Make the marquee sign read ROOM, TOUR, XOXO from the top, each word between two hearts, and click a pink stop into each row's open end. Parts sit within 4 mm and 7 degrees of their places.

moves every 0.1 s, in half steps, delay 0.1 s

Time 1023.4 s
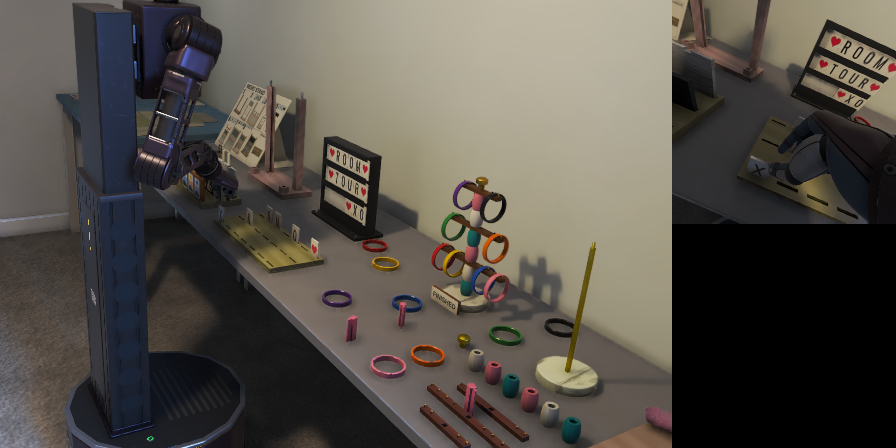C520 R427662736486594531591500542007t513525605i513553605m505536562r491534555l482533550e400614646

hold
R500512502
R500522502
R500532502
R500536502
R500534500
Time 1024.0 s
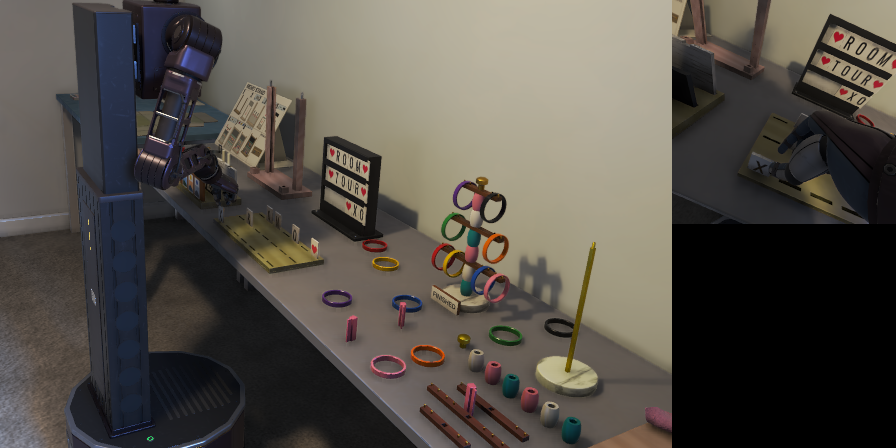C520 R427666736486594531591500542007t513525605i513553605m505536562r491534555l482533550e400615646

R500528500t500506500i500495500
R500518500502500502500
R500510502t500506500i501495500
R500504502500500500500t500505500i501494500
R500502502t500505500i501495500
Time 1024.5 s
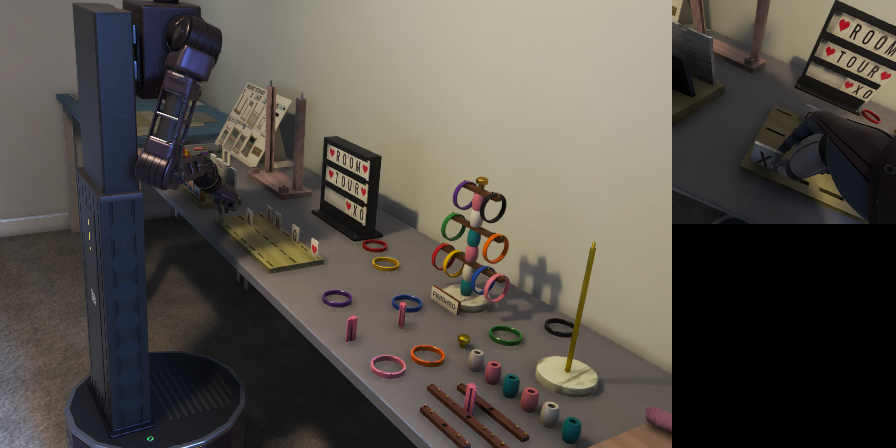C520 R427671736485594531591500542000t513531605i513549606m505536562r491534555l482533550e401615647

Rt500505500i501494500
Rt500505498i500495498
Rt501507497i501492497m500500498r500500497l501500498
R502492500i501494497m500500497
R502474502i501496498
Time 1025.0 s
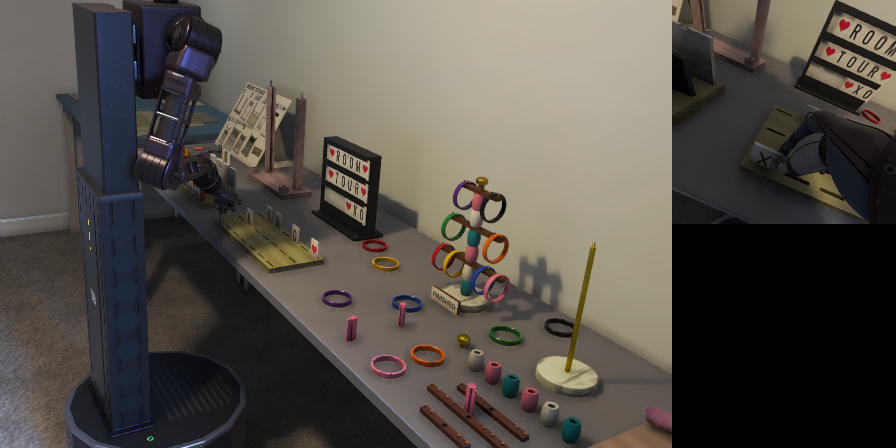C520 R427672736485594531591500542000t513532605i514544606m505536562r491534555l482533550e400615647

R500450502i501498498m500500497r500500498l500500498
R500430502i500498498r500500498e498496489
R513428496e508498489
R538436491i500498498m500500498r500500498l500501498e525502486
R568456482500502500500e546506482
